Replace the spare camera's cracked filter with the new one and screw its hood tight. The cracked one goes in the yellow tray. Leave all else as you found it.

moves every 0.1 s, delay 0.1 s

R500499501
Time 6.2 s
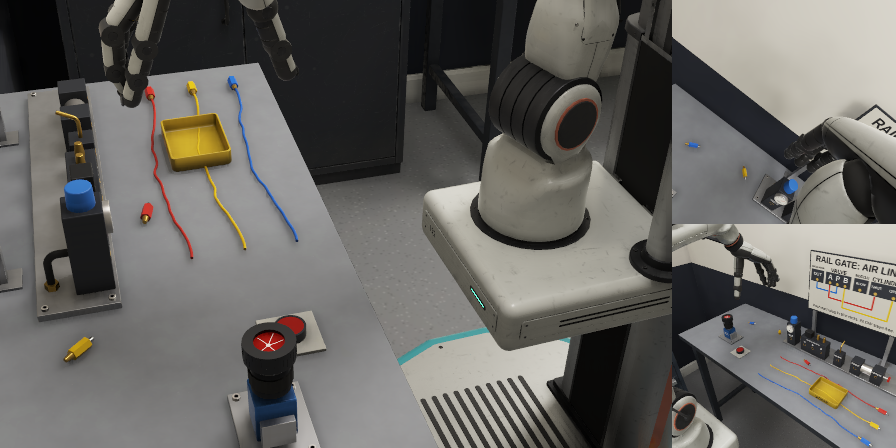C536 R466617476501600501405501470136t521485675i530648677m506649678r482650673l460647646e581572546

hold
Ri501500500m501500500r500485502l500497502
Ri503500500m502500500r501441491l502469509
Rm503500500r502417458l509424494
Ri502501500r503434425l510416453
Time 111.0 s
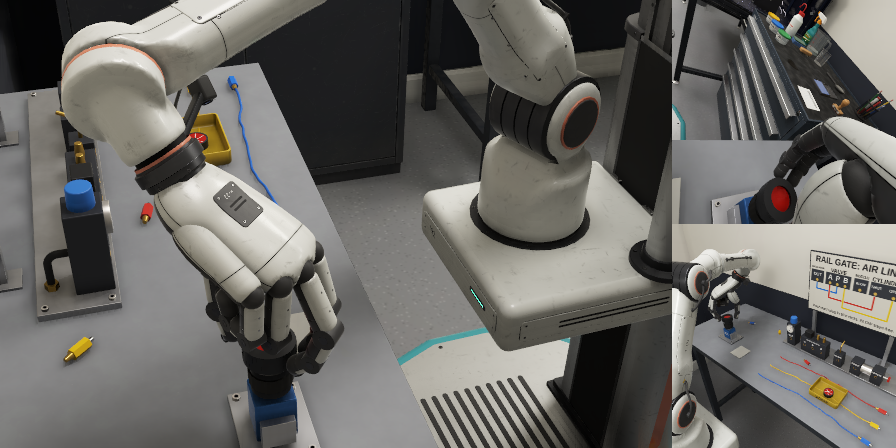C536 R482665429499600499593500464058t522527677i534606678m509606678r486557594l470556584e528589502

R501499501
hold
Rt500501500m500499500
Rt500505500i500496500m500495500
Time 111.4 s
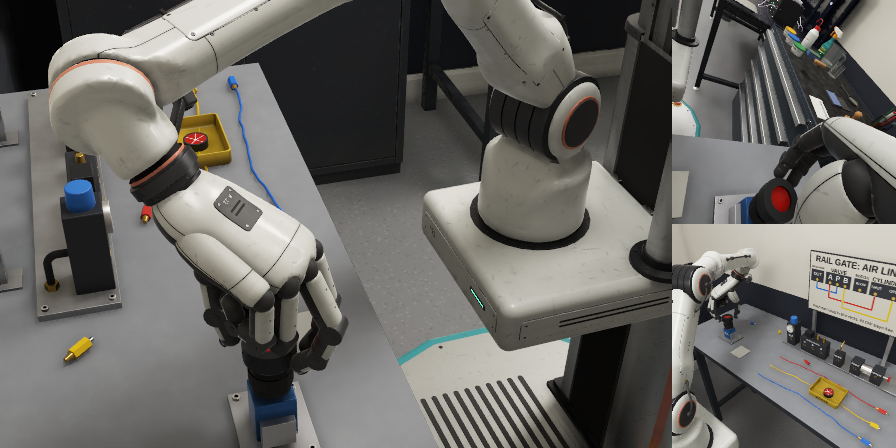C536 R482665429500600500595500468058t522527677i534606678m509606678r486557594l470556584e527590502

Rm500495500
Rt500505500i500496500m500495500
R501499502500501500500t499504500i500496500m500499500
R501499502500503500500t500501499i499500500m500499499
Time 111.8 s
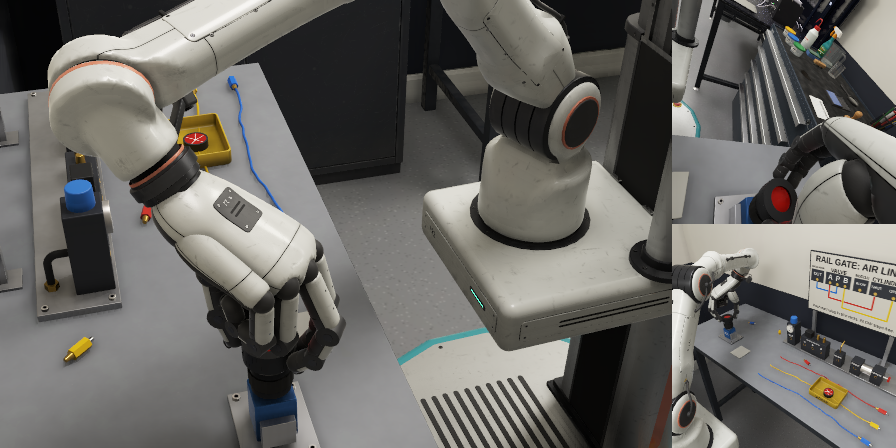C536 R482665429500600500595500467050t522531677i534602678m509602678r486557594l470556584e527590501

R500499501500504500500t501514497i499494499m500492498r500500498l501500498
R500499501499513500500t503527493i498488497m499486495r500500496l501501496
R500498501499526500500t503534490i498484496m499483494r500500496
R501498502499537501500t503533491r500500496l501501496
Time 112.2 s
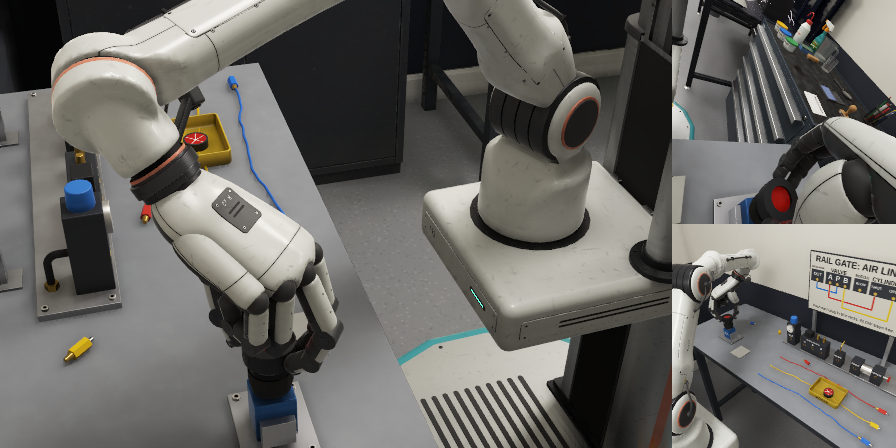C536 R482665429500600501591500458046t522533676i534600678m509601678r486557592l470556582e528589504

R501498502499543501500t503533491i498484497m500483495r500500496l501501497
R501498502499545501500r500501496l500501497
R500498502498545501500r500501496l500501497
R501498502498543502500
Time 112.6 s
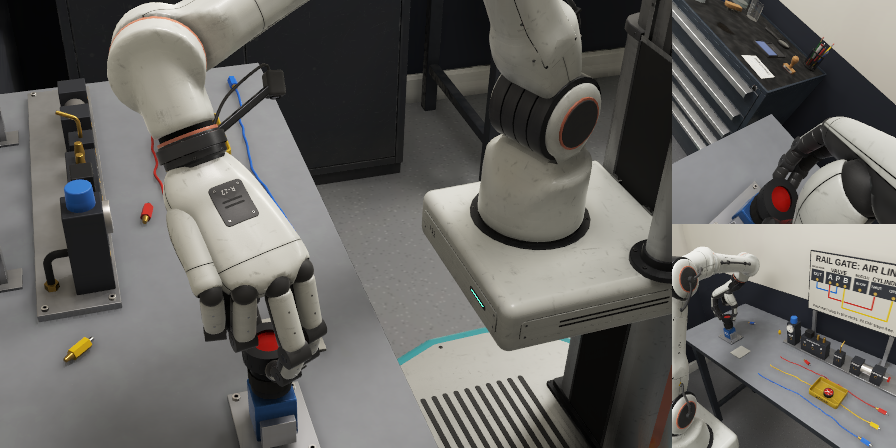C536 R482665429501600502550501413045t521534676i533600678m509600678r486557586l470557578e540579516

R501498502498539502500r499501496l500501497
R501498502499535502500
R501498501499531502500i498484496r499501497l500501497
R500498501500528502500
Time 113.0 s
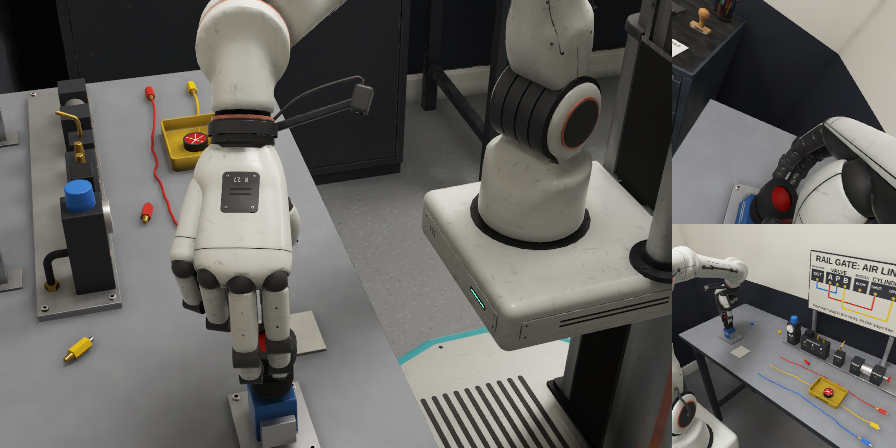C536 R482666429502600501491501400045t521534676i534600678m509600678r486558582l469559574e555573526

R500498502500525502500r500502498
R500498501500523502500
R500498501500521501500
R501498501500520501500
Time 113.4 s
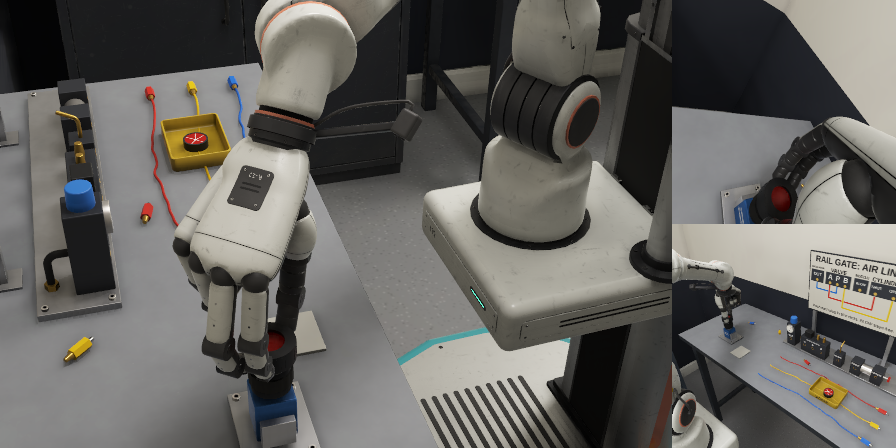C536 R482666429501600500452501412045t522534676i534600678m509600678r486560579l469559572e563572531

R501498501500520501500
R501498501500520501500
R500498501500521500500
R500498501501523500500
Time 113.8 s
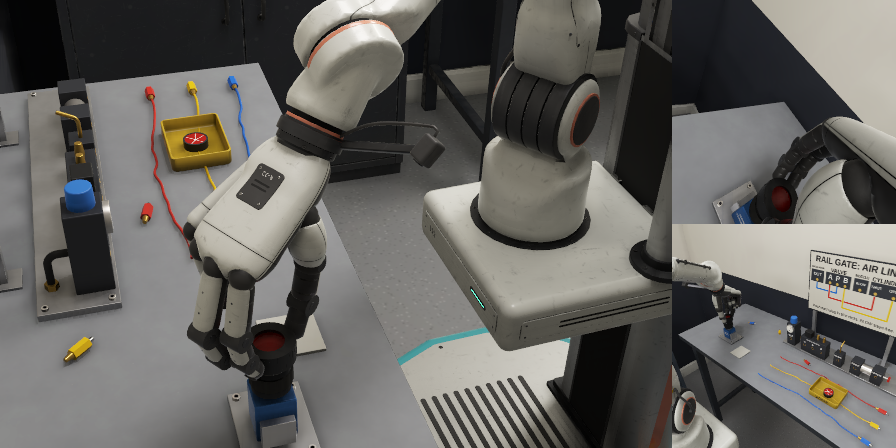C536 R482666429500600500427500431045t521534676i534600678m509600678r486560579l469559572e565571533

R501498501501526500500
R501498501500529501500
R500498501500533500500
R500498501501538500500
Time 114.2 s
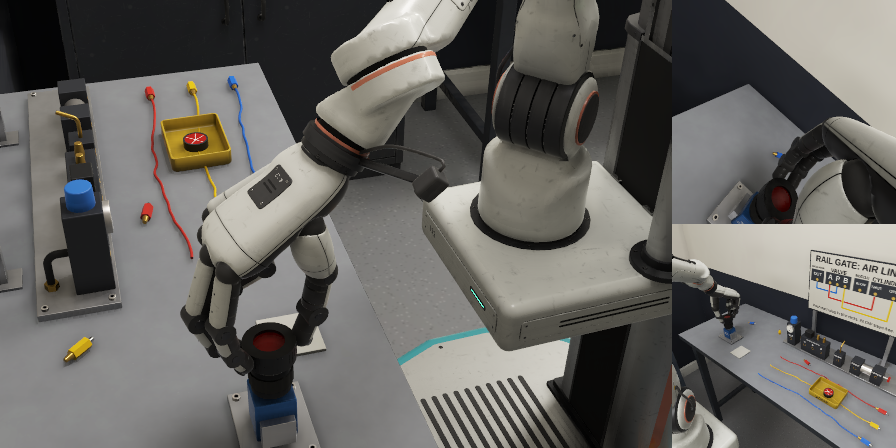C536 R482666429500600499407500464045t521534676i534600678m509600678r486560579l469559572e564571530

R500498501501542500500
R500498501501546500500t504531491i498485496m499484494r500501500
R500498501501548499500
R500498501502549499500
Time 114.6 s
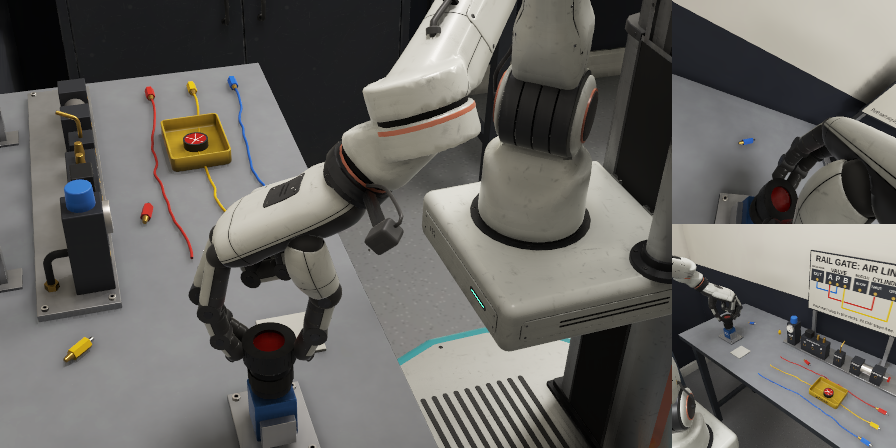C536 R482665429499600498404500526045t521534676i534599678m509600678r486560579l469559572e559574517

R500498502502547498500
R500498502501547498500
R501498502500543498500t509531492m499485495
R501498502500536498500
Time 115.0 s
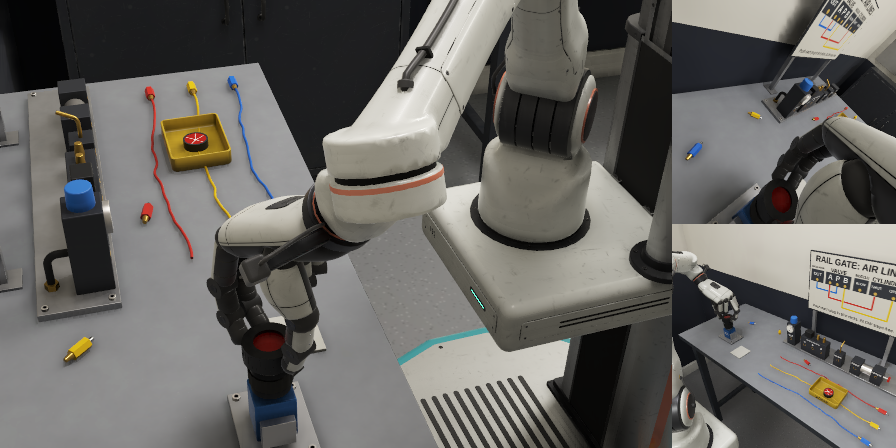C536 R482665428499600500445500584044t516534676i535598678m509600678r486561580l469559572e550584496

R502499502500525498500t513530492i497488497
Rt515528493i497489497m500486496
R502499502t516527493m500487496
R502499502500502499500i497490498
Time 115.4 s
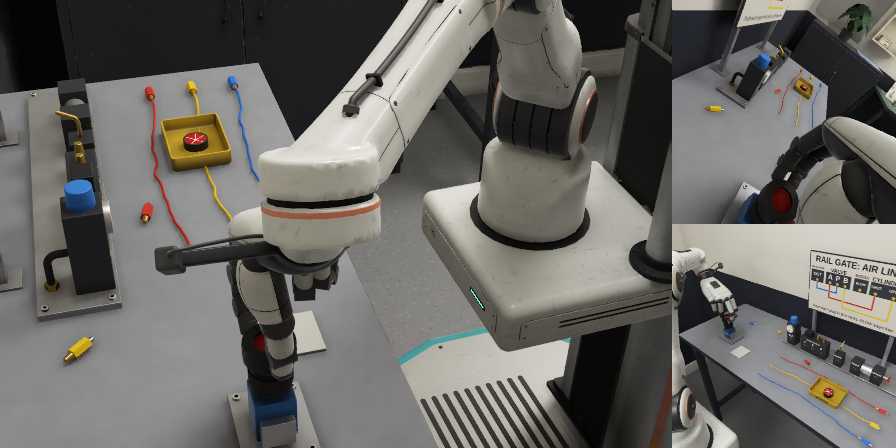C536 R482665429499600500477500597044t514534676i535598677m509600678r486561580l469559572e543590489

Rt516526494
Rt515525494m499488496
Rt508512498i498495499m499494498
Rt499500500i500499500m500499500
Rt499499500i500501500m500501500
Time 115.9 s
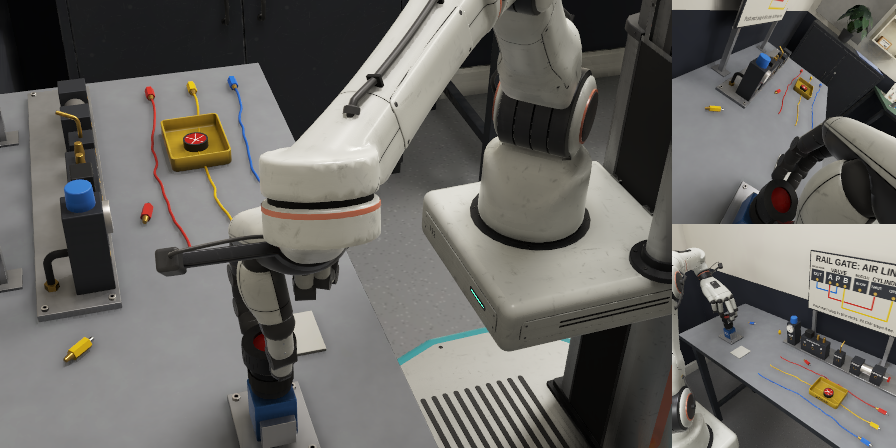C536 R482665429499600500477500597045t515533676i535599678m509600678r486561580l469559572e543590489

Rt500499500i500502500m500502500
Rt501499500i500502500m500502500
Rt501497500i500503500m500503500
R501492501500498500500t504491500i499509500m500508500r500497504l500499502
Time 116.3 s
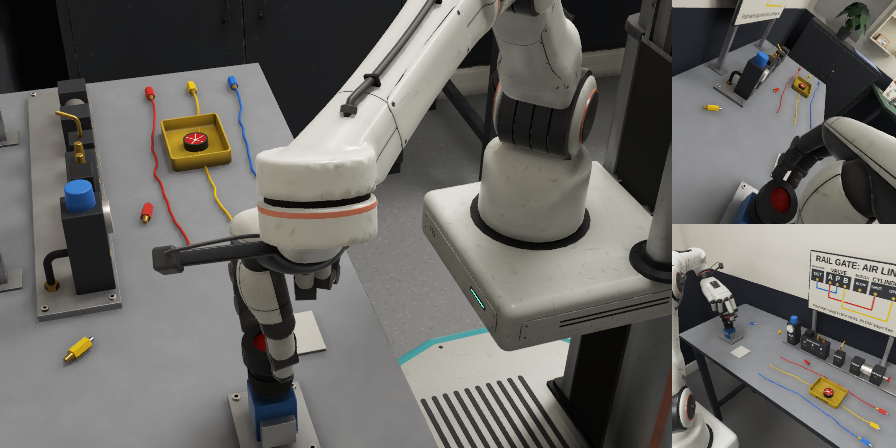C536 R482665429500600500479500598051t515530676i535602678m509603678r486561580l469559572e543591488

R501481501500496500500t505487500i499514500m500513500r500497509l501497508
R504472506500492500500t504485500i499516500m500516500l500498505
R510467513500487500500t503484500i499517500m500517500l501497505
R517465520500484500500t502484500i499517500m500517500r500500503l501498504
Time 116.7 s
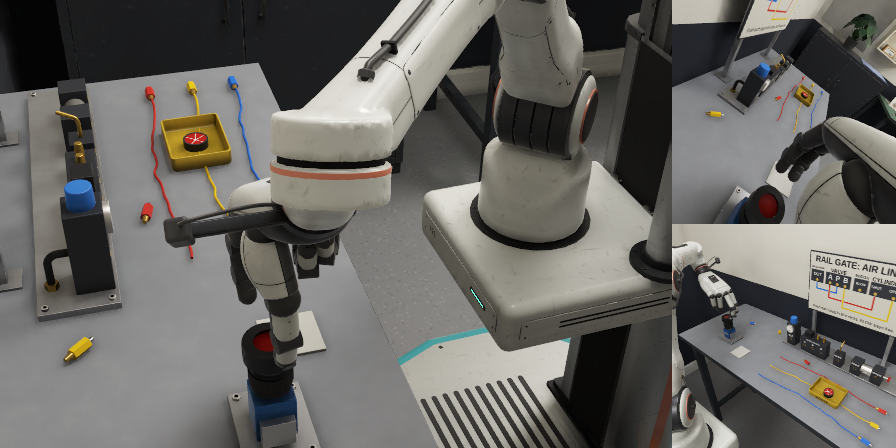C536 R484655431500600500466500594088t520512676i534622678m509622678r486558588l469556579e547586494

R523465526500483500500t501483500i500516500m500516500r500500503
R522473525500484500500t501485500i500514500m500516499r500500503l501500503
R518483520501484500500t500484499i500515499m500516500r500500503
R511493512501488500500t500489499l500501502
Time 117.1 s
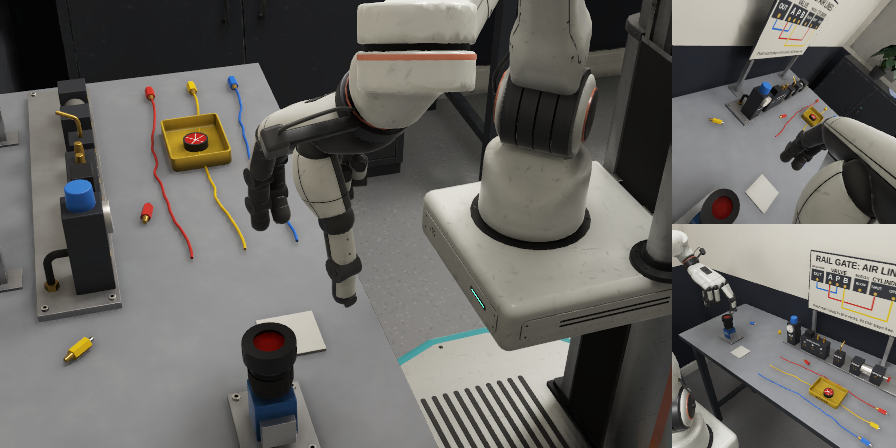C536 R492644440500600499446501584127t521493676i534641678m509642678r486558592l470555583e556577508

R504498505
hold
hold
hold
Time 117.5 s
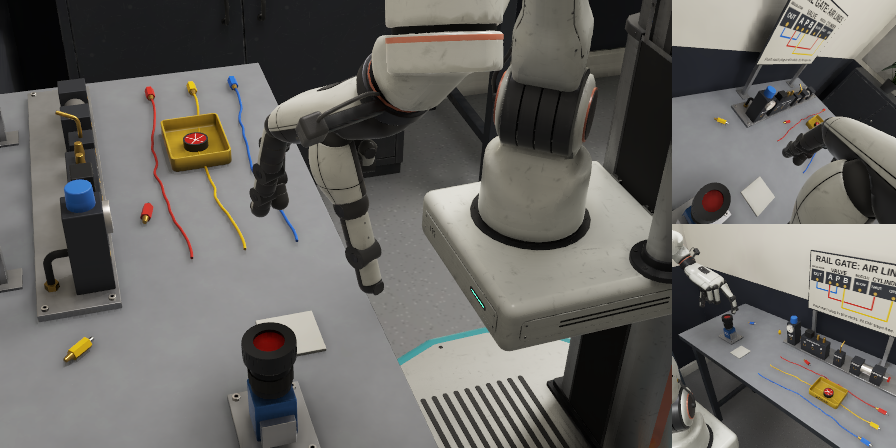C536 R494643442500600500440500580136t521484675i534648677m509649678r486558593l470555584e559575514

hold
hold
R500498501
hold
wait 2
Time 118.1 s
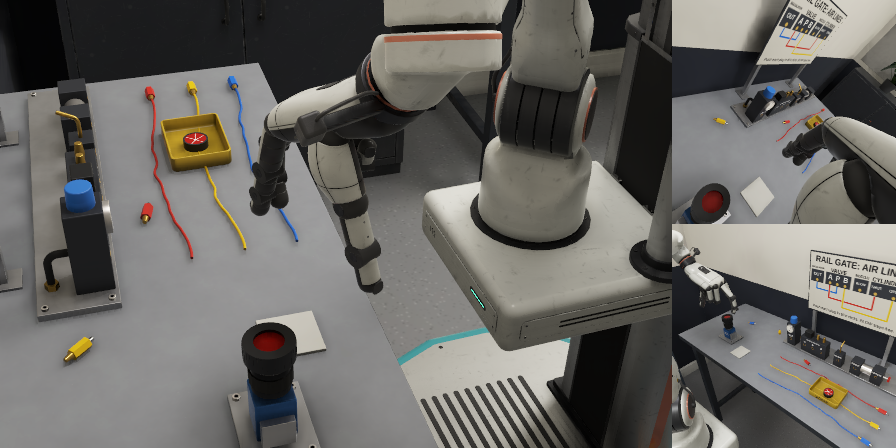C536 R494642442500600500440500580136t521484675i534648677m509649678r486558593l470555584e559575514

hold
hold
hold
hold
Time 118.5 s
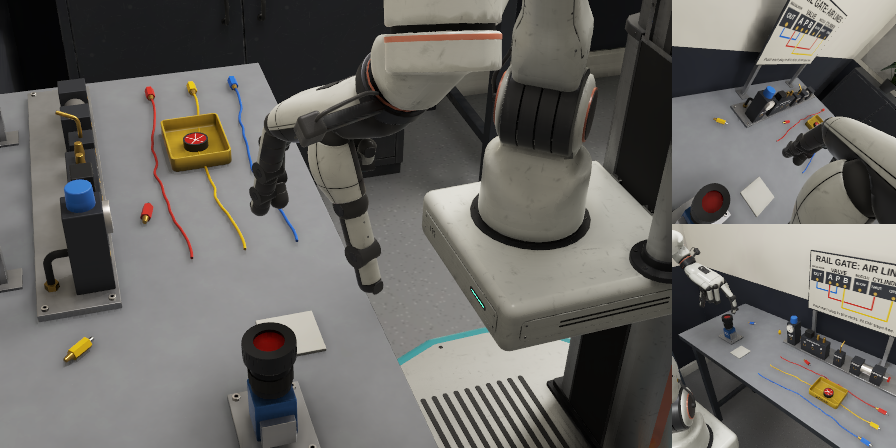C536 R494642442500600500440500580136t521484675i534648677m509649678r486558593l470555584e559575514

hold
hold
hold
hold
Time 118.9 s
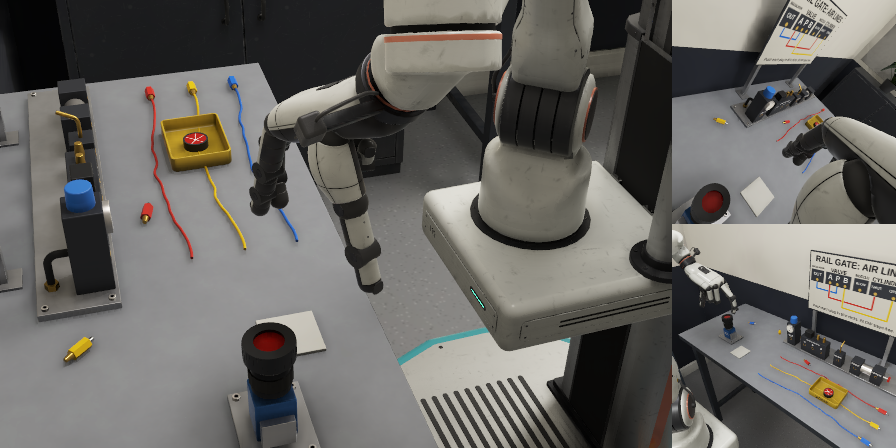C536 R494642442500600500440500580136t521484675i534648677m509649678r486558593l470555584e559575514

done
